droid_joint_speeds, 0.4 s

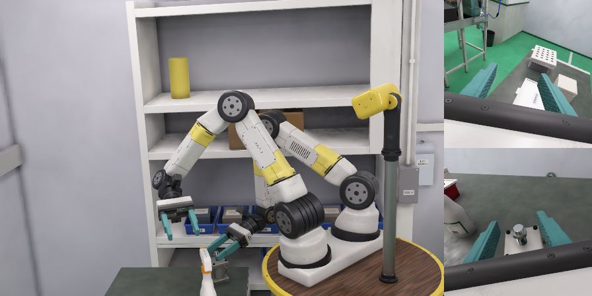R joints -26 56 -9 130 -61 -69 -3, 450 218 861, 12 93 -35, 99 -13 0, 63. L joints -8 29 -47 117 -45 86 143, 242 484 1092, -87 38 -31, 40 92 0, 70. Camera -943 1264 1709, 76 -60 -25, -63 -77 -6

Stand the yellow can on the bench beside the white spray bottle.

[-0.08, -0.56, -0.02, 0.16, -0.09, 0.20, 0.36, 0.42, 0.00, 0.00, 0.00, 0.00, 0.00, 0.00, 0.00, 0.37]
